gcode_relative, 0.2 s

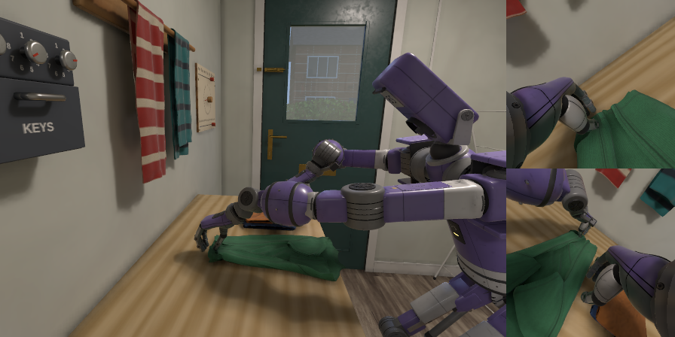R 512 -96 117, 0 6 -100, 100 9 0, 30, tips 14 24 125, 21 69 125, 4 70 125, -13 70 121. L 787 21 28, 18 -8 -98, -97 13 -19, 16, tips 15 -31 125, 21 -62 125, 4 -62 125, -13 -61 122. Base. Camera 615 787 449, 5 -98 -21, -100 -6 2

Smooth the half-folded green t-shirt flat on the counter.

T1 G91 G1 X0.0 Y0.0 Z0.0 A0.0 B0.0 C0.0 S30.6
T2 G91 G1 X1.3 Y-0.8 Z0.8 A0.1 B-0.8 C0.0 S27.2
T2 M100 (thumb) 0.2 6.7 0.2
T2 M100 (index) 0.0 -7.4 0.0
T2 M100 (middle) 0.1 -6.9 -0.3
T2 M100 (ring) 0.0 -6.7 0.0
